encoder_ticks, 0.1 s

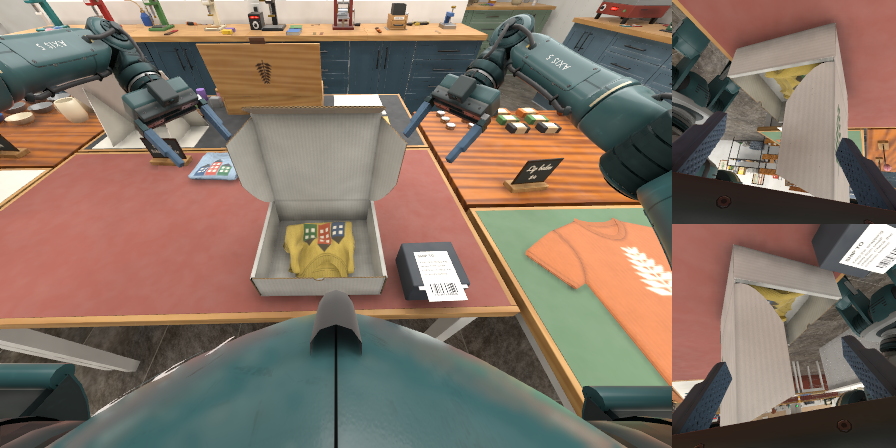R joints 91 31 -78 46 -53 110 -97, 541 -192 263, -38 59 -71, -83 -55 -2, 104. L joints 108 36 -121 44 -25 106 -115, 531 272 260, -36 -61 -71, 85 -53 3, 104. Torso joints 376. Base. Head 0 49. Camera 111 0 501, 66 0 -75, 0 -100 0
3088,2402,1162,2577,1449,3295,943,104,3272,2459,672,2551,1763,3252,744,104,376,0,0,2048,2048,2603

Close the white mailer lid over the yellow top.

3088,2398,1161,2569,1448,3296,940,104,3269,2456,672,2544,1764,3255,742,104,377,-2,0,2048,2048,2603
